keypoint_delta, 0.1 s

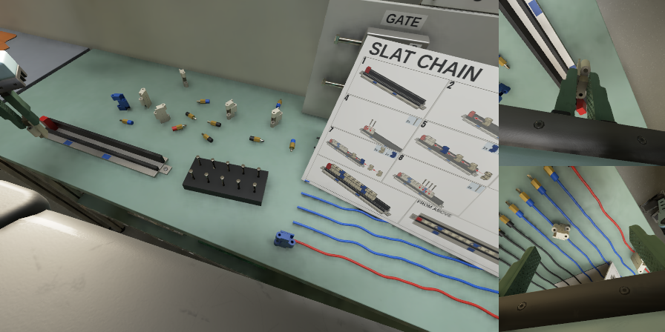R 613 279 -35, -1 100 1, -74 0 -67, 110. L -462 309 338, 1 100 0, -89 1 -46, 13. Base. Head 17 54. Camera 436, 0 81 58, 100 0 0

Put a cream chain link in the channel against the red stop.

R500500499 L500499499512501507489501494 B515530490 E500499
